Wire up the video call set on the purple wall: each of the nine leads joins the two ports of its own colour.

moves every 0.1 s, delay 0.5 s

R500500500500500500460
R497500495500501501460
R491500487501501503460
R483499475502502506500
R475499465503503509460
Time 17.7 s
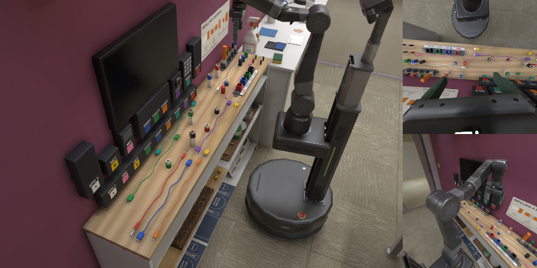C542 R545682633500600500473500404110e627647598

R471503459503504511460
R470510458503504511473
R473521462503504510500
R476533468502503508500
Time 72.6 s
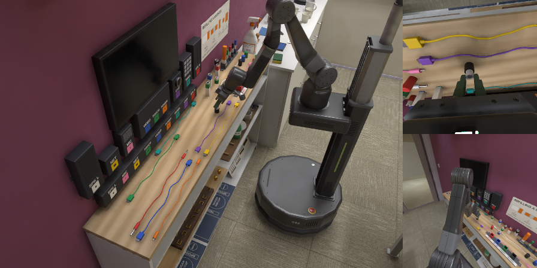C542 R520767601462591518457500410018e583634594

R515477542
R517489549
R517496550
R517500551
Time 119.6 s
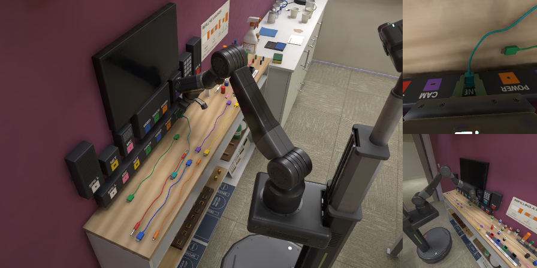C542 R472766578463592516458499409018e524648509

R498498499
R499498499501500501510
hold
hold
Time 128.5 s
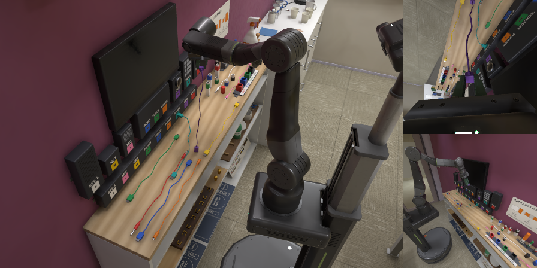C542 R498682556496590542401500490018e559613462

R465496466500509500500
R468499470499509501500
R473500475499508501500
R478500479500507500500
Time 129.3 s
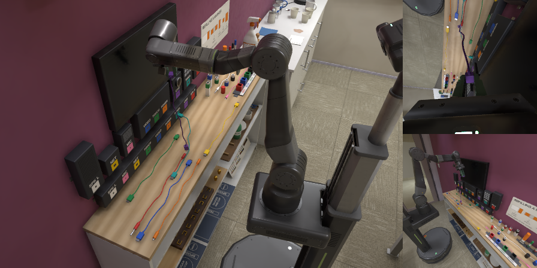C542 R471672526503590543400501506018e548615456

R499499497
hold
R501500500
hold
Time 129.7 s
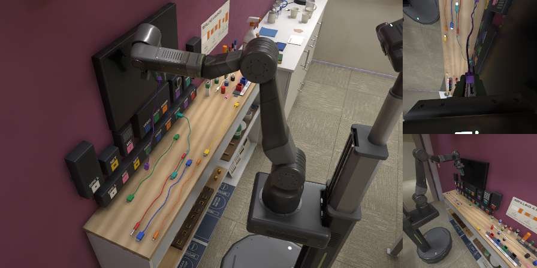C542 R460673517507591542401500516018e540617455

hold
hold
R502499500
hold
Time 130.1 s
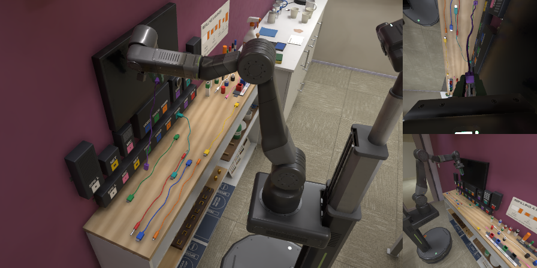C542 R459672516508591542402500518018e539617455

hold
hold
hold
hold
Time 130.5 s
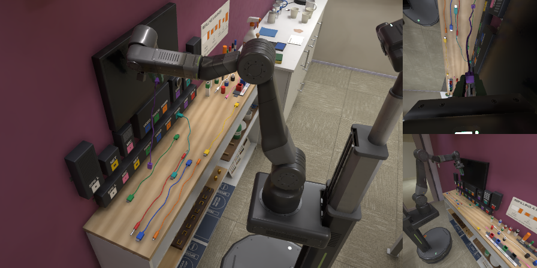C542 R459673516508591542402500518018e539617455

hold
hold
hold
hold
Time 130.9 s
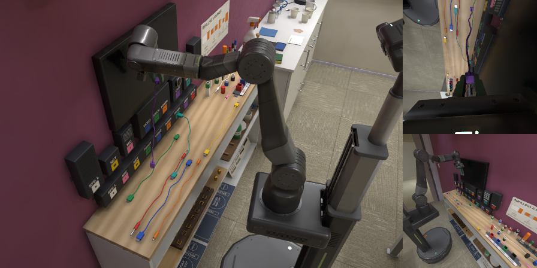C542 R459673516508591542402500518018e539617455

hold
hold
hold
hold
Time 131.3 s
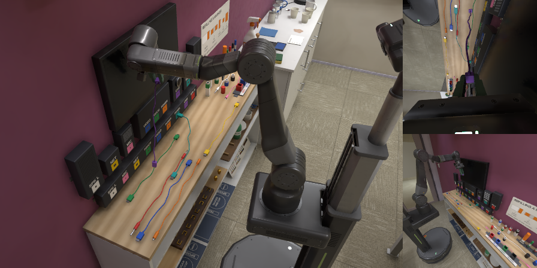C542 R459673516508591542402500518018e539617455

hold
hold
hold
hold
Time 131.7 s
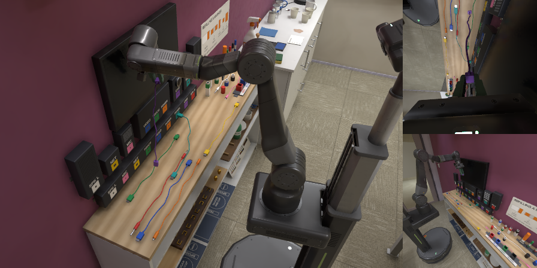C542 R459673516508591542402500518018e539617455

hold
hold
hold
hold
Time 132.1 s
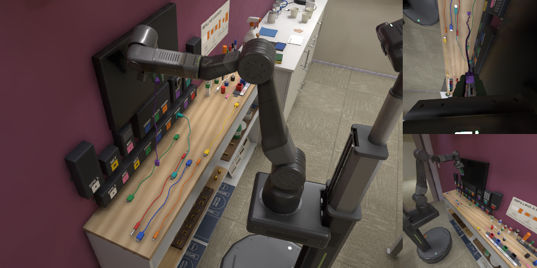C542 R459673516508591542402500518018e539617455

hold
hold
hold
hold
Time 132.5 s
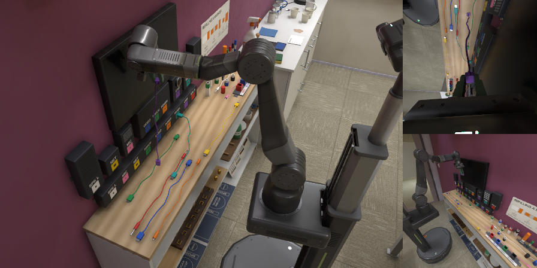C542 R459673516508591542402500518018e539617455

hold
hold
hold
hold
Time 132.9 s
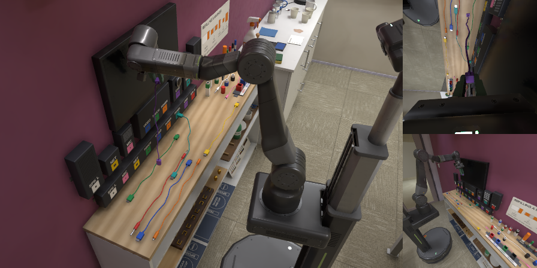C542 R459673516508591542402500518018e539617455

hold
hold
hold
hold
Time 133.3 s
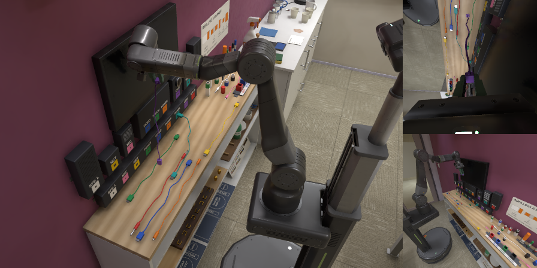C542 R459673516508591542402500518018e539617455

hold
hold
hold
hold
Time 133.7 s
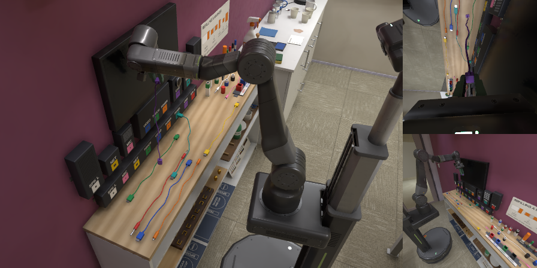C542 R459673516508591542402500518018e539617455

hold
R502502500
R503504501
R504506504
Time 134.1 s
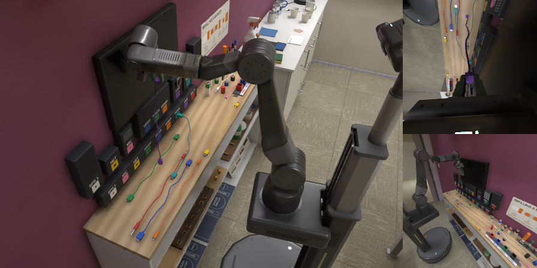C542 R459673516508591542402500518018e539617455

R507508507500500501500
R510511512
R513512516
R515513521500499500500
R518515525500498500500
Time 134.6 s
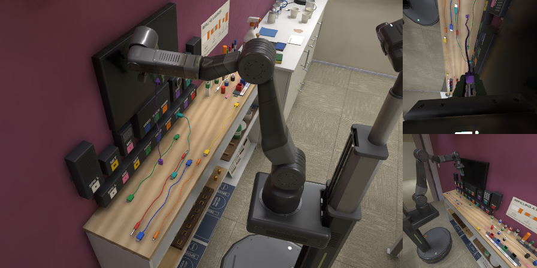C542 R459674516508591542402500518018e539617455

R521518529500498500500
R523520533500498500500
R524521537500497500500
R524521540500496501500
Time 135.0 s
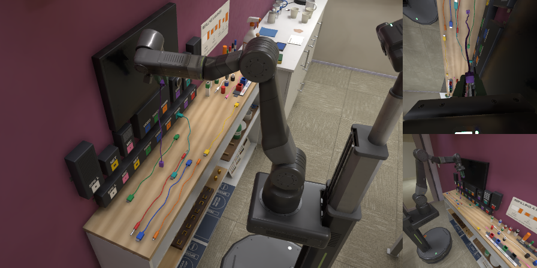C542 R464679522507591542402500517018e541617457

R524522541501495501500
R523524541501495500500
R521525540501494500500
R519527539500492500500
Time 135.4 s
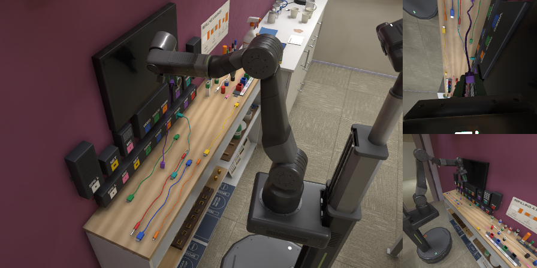C542 R472688536506591541401500514018e543616460

R518529537500490500500
R516531535501489500500
R515532533501488500500
R514533532500487500500
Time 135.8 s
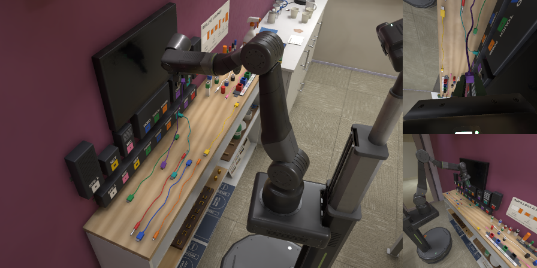C542 R482698554502591542400499507018e544617467

R513534530500486500500
R511535528501485500500
R510534524501483500500
R508533521501482500500
